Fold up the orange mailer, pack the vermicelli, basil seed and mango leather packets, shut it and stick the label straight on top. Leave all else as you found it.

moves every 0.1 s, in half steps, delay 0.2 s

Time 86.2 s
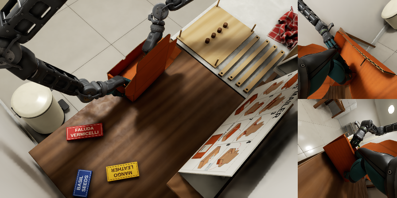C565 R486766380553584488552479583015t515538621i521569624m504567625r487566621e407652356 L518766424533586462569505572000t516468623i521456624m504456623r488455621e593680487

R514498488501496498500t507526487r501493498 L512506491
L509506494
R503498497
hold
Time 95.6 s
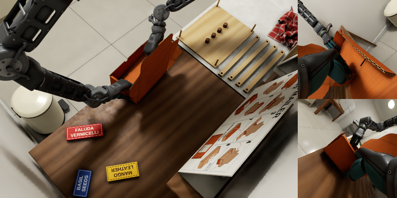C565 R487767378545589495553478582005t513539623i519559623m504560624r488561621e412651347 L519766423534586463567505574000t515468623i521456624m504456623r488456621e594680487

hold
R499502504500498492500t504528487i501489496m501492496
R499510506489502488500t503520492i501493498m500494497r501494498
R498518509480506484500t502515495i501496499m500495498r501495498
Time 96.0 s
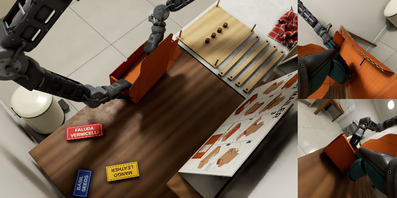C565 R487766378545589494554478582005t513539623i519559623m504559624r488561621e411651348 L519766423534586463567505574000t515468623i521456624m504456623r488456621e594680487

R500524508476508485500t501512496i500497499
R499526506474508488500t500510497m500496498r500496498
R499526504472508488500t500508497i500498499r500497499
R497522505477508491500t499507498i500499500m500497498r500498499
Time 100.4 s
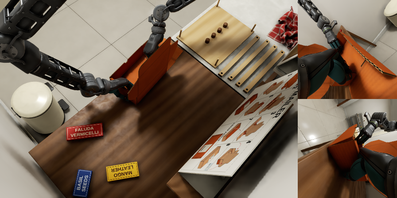C565 R488771379551580470559492580008t513536624i520560624m504559624r488559622e406656364 L519766422534586463567505574000t515468623i521456624m504456623r488455621e594680487

R500502500t500496500i500503500m500504500r500504500
R498502500i499500500m500503500
Ri500498500
Rt501497500i500499500r500502500
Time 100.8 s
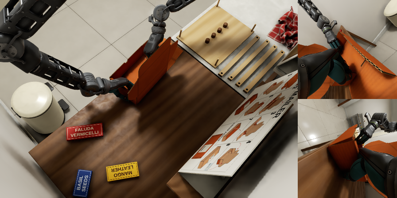C565 R488771379552579469559493581014t513533624i520562624m504562625r488562622e405656365 L519766423534586463567505574000t515468623i521456624m504456623r488455621e594680487

Ri501501501m500501501
Ri501503501
Rt501499500
Ri500502501m500501500
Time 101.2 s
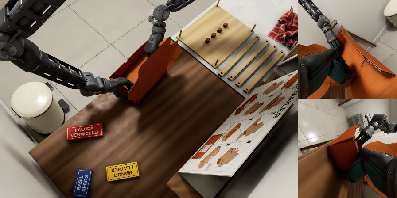C565 R488770379554578468558493581019t514529624i521563625m504564625r488564622e405656366 L519766423534586463567505574000t515468623i521456624m504456623r489455621e594680487

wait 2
R497506497
R495506495
R495510495
R495516495
R495522495
R495524495
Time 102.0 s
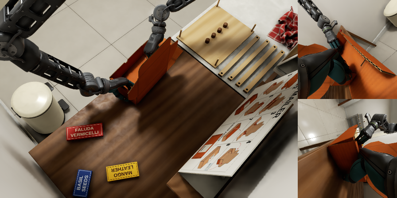C565 R488771379554578468559493581020t515529624i521564626m504565625r488565622e405656366 L520766423534586463567505574000t515468623i521456624m504456623r489455621e594680487

R494526493
R494526493
R494528493i501501500
hold
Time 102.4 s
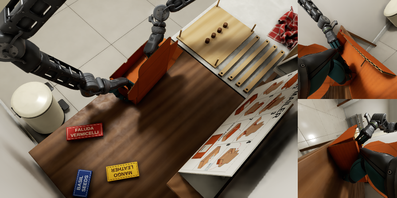C565 R488771380553579470559492580020t515529624i520563625m504565625r488565622e406657365 L519766423534586463567505574000t515468623i521456624m504456623r489455621e594680487

Ri502502500
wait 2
Rt500505500i501498501m500495500r500495500
hold
Rt500505500i501497501m500495500r500495500
Rt501500500i501496500m500495500r500495500 Li497517491r500502499
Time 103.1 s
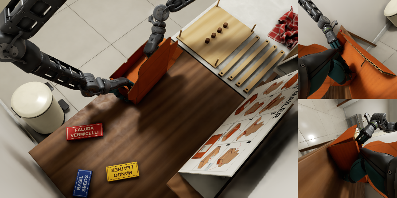C565 R488771380553579470559491580017t515531625i520563625m504562625r488562622e406657365 L519766423534586463567505574000t515468623i521456624m504456623r489455621e594680487

Ri501495500m500495500r500495500
R493528489i501494500m500495500r500495500
Ri501494500m500494500r500495500
Ri501493499r500496500
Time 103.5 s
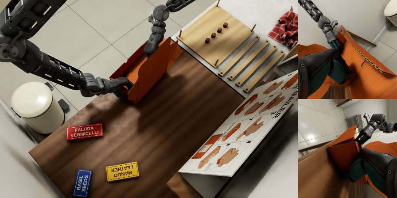C565 R488771380554579470558491581014t515529625i520561626m504556625r487556622e406657365 L519766423534586463567505574000t515468623i521456624m504456623r488455621e594680487

Rt500502499i501492499
Ri501492499m500500499r500500499
Rt500505499m500498499r500499499
Rt502521494i500489495m501494497r500497499
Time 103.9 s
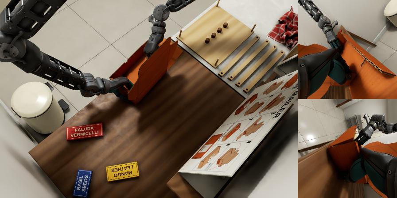C565 R488771381555578471558490581012t515528625i520558627m504552626r487552622e406657365 L519766423534586463567505574000t515468623i521456623m504456623r488455621e594680487

Rt504536486i500480490m501489495r501496498
Rt506545477i499473486m501487493r501494497
hold
Ri498481490m501487493r501495498
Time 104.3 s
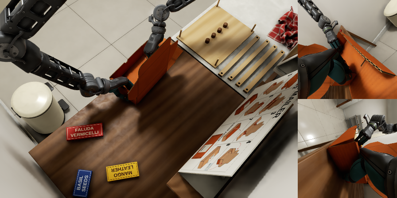C565 R489771380555578470558491581005t515531625i522551624m504551625r487552621e406657366 L519766423534586463567505574000t515468623i521456623m504456623r488455621e594680487

R494522491t506543477
R497512495
R500506498
hold
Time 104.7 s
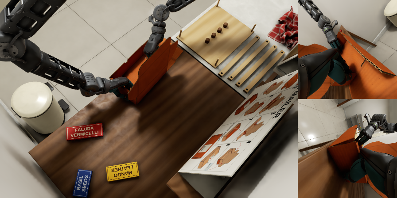C565 R488771380553579469559493581003t514532624i520550623m501551625r488552621e406657366 L519766423534586463567505574000t515468623i521456623m504456623r488455621e594680487

hold
R500506498
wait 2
R501508498494500493500t505537482i500484492m503489494
R501514498491500490500t504533485i500486493m503490494r500496498
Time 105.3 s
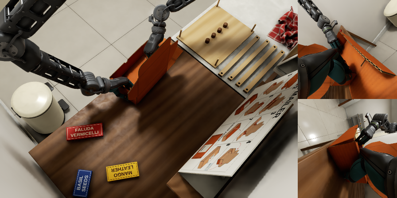C565 R488771380553579468558494581003t514533624i520550624m501551625r488552621e406657366 L519766423534586463567505574000t515468623i521456624m504456623r488455621e594680487

R501518498491500488500t504530487i500488494m503491495r500497499
R501524498t504529489i502490496m503492496
R501526496t503528489
R501528496t503527490i501491496m502493496
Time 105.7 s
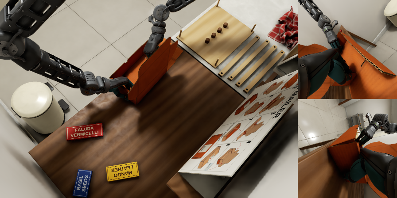C565 R488771380554578467559493581004t515532624i519550623m502551625r487552621e405657368 L519766422534586463567505574000t515468623i521456624m504456623r488455621e594680487

Rt502526490i499492496
Rt502526491i499493497
Rt502525491m501494497
hold
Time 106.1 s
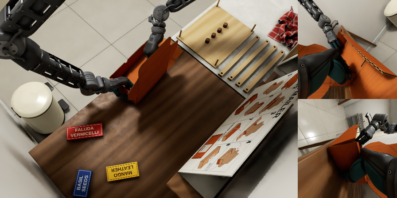C565 R489771380554577467559493581004t515531625i521550623m503550625r487551621e405657368 L519766422534586463567505574000t515468623i521456624m504456623r488455621e594680487

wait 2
R501524496491498490500t502521493i500495498m501495497
R501520496488498486500t502519494i500496499m501495498r501498499
R503516497486500485500t501517495i500497499m501496498
R503514497486500483500t501516495i499498499
R503518497487498482500t500516496r500499499
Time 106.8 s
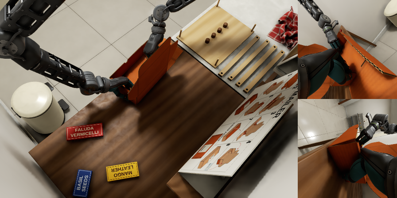C565 R489771380555575465559494580005t517530625i521550624m504551625r488551621e405657369 L519766422534586463567505574000t515468623i521456624m504456623r488455621e594680487

R501524498t499515496
R501526498
Ri500499500m500497499
R501526496t499515496r500500501
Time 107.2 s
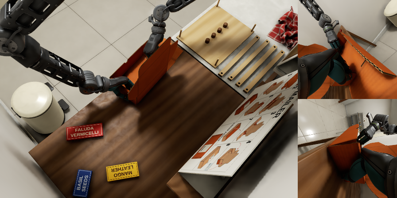C565 R489771380557574464559493580006t517529625i520550624m504550625r488551621e405658371 L519766422534586463567505574000t515468623i521456624m504456623r488455621e594680487

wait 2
Rt500525492i500493497m500494497r500497499
Rt502539482i499485492m501490494r501495497
R501520498t504547475i499481489m501487493r501494497
R500514498t504546474m501488492
R498510500t504547474i498481489m500487492
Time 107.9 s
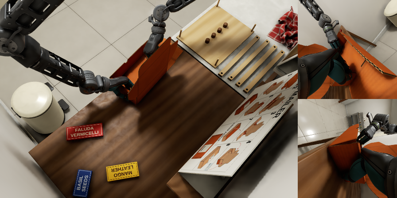C565 R489771380556574464559494580003t517531625i521549623m505549625r488551621e405658371 L519766422534586463567505574000t515468623i521456624m504456623r488455621e594680487

R499504502m501487492
hold
hold
hold
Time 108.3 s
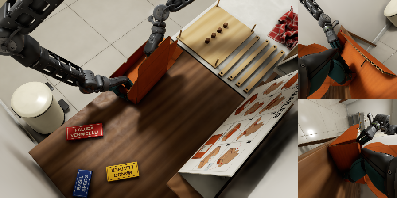C565 R489770380557573463559495580003t518531625i520549623m505550625r488551621e404657371 L519766423534586463567505574000t515468623i521456624m504456623r488455621e594680487

hold
R500508500501496494500
R502508500507496496500
R502506500512498497500
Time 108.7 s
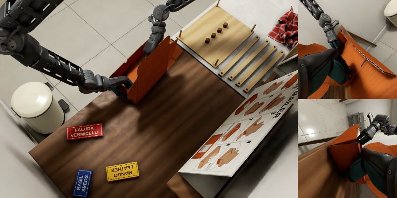C565 R489770380557574464559494581003t518531625i520549623m505550625r488551621e404657371 L519766423534586463567505574000t515468623i521456624m504456623r488455621e594680487

R502504500512498499500
hold
R500504500505498497500
hold
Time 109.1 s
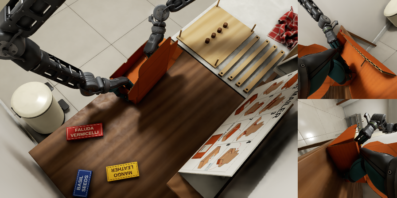C565 R489771380555577469559490580003t517531625i520549623m505550625r488551621e406657367 L519766423534586463567505574000t516468623i521456624m504456623r488455621e594680487

hold
R500504502500498498500t506545476i499482490
R500510502495498497500t505542479i499484491m500488493
R500516502492500494500t505540481i499485492m500489494r501495498
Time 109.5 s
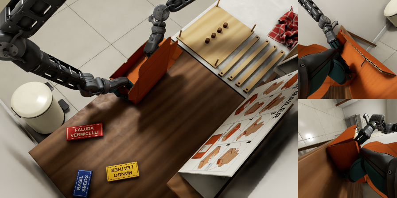C565 R489771380556577469558490581003t517531625i520549623m505550625r488551621e406657367 L519766423534586463567505574000t516468623i521456624m504456623r488455621e594680487

R500522502490500492500t504539482i499486493
R499526502488498493500t502537483m501490495r501496498
R499528502488498493500t502537484
Rt502536484i498487494
